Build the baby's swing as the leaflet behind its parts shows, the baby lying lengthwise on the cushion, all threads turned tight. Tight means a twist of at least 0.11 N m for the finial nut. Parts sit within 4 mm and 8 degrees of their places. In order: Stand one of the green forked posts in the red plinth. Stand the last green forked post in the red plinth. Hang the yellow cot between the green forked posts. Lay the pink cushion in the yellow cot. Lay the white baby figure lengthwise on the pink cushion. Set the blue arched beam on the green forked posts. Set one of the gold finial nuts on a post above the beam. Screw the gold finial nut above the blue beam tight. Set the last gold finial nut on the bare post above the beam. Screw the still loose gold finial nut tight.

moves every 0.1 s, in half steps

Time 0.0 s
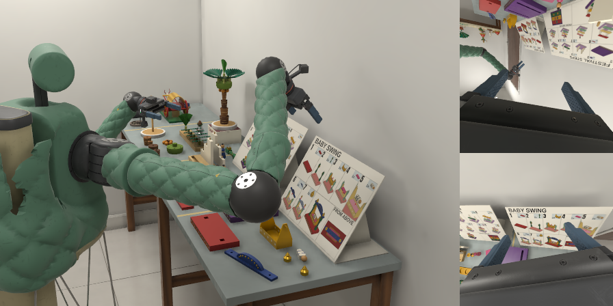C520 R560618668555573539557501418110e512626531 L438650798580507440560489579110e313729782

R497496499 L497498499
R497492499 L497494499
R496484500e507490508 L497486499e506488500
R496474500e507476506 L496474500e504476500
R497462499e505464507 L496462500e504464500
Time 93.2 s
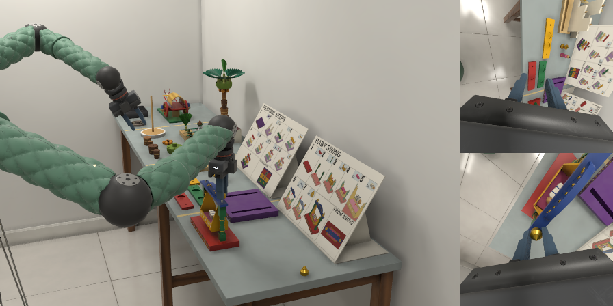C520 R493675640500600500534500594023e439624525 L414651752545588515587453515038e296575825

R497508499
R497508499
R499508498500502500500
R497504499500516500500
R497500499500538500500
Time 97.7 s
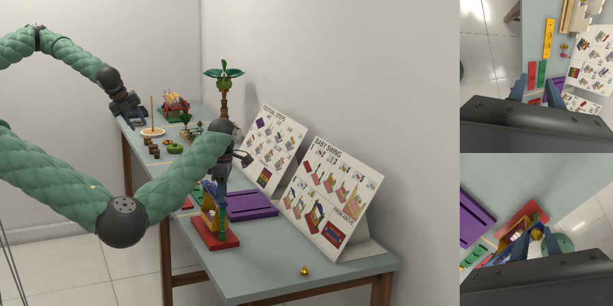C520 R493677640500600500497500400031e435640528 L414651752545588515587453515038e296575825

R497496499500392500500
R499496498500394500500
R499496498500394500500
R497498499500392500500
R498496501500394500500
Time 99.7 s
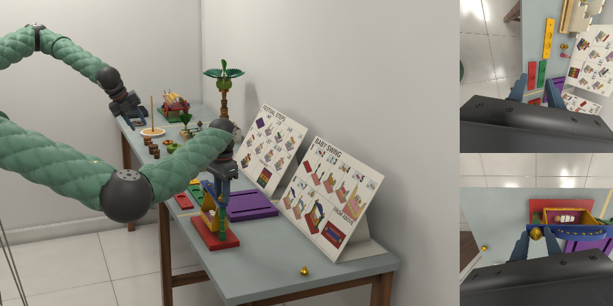C520 R493677640500600500441500581031e440622525 L414651752545588515587453515038e296575825

R499496498500472500500
hold
hold
R497496499500502500469
hold
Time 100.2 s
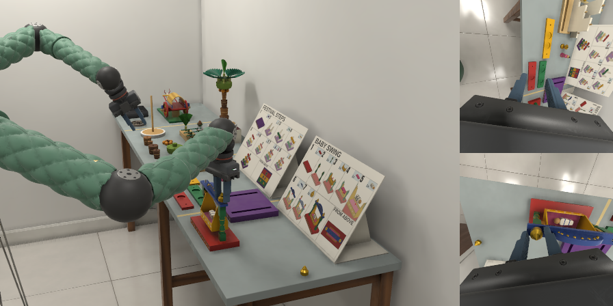C520 R493677640500600500435500576024e440622524 L414651752545588515587453515038e296575825

hold
R497498499
R497498499500502500500
R497498499500516500500
R497498499500536500500
R497498499500566500500
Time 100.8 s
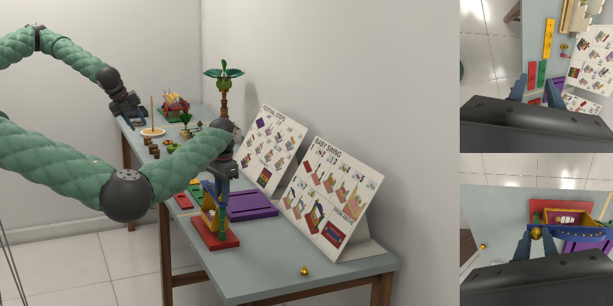C520 R493677640500600500446500584023e440622524 L414651752545588515587453515038e296575825

R497498499500592500500
R498500501500604500500
R498500501500608500500
R497500499502608499500
R497500499502608499500
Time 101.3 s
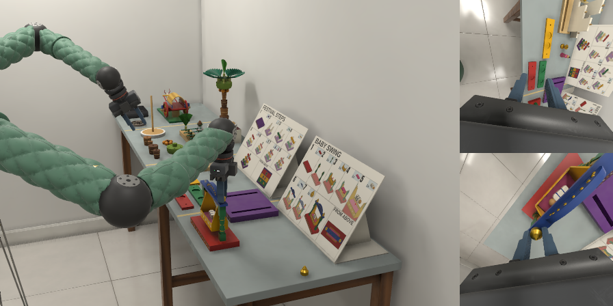C520 R493677640500600499524501597023e439626525 L414651752545588515587453515038e296575825

R499500498500608500500
R497500499500608500500
R497500499500606500500e500516511
R497500499500608500500
R499500498500606500500
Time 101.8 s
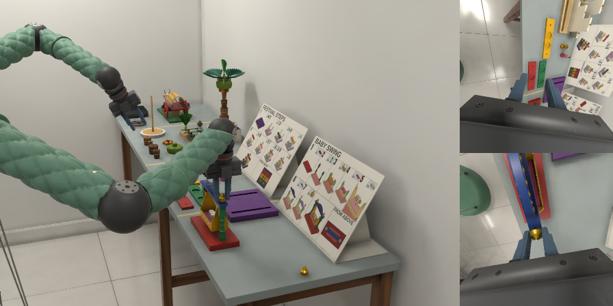C520 R493677640500600500597500524023e438629526 L414651752545588515587453515038e296575825

R499500498500608500500
R497500499500610500500
R497500499500606500500
R497500499500606500500
R498500501500606500500
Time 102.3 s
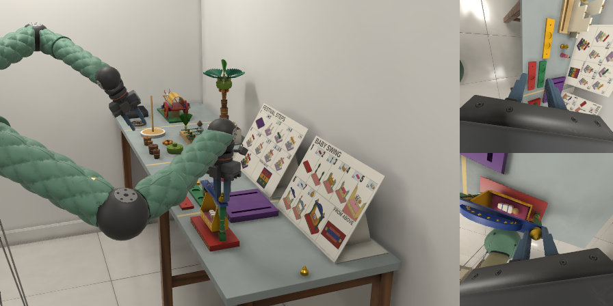C520 R493677639500600500574500433023e437634526 L414651752545588515587453515038e296575825

R498500501500608500500
R497500499500610500500
R499500498500606500500
R499500498500606500500
R497500499500608500500
